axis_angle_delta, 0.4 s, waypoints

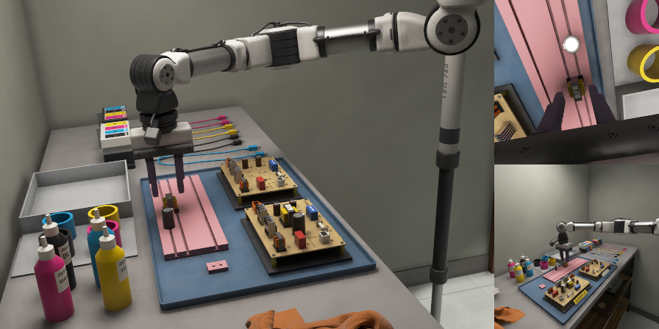R 862 12 66, 0 -1 -100, 100 -6 0, 38. Base. Camera 981 1039 490, -25 -90 -36, -95 29 -7

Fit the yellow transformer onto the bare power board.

position: 0.0 0.0 -2.0; gripper: 2.3
base: 0.0 0.0 0.0
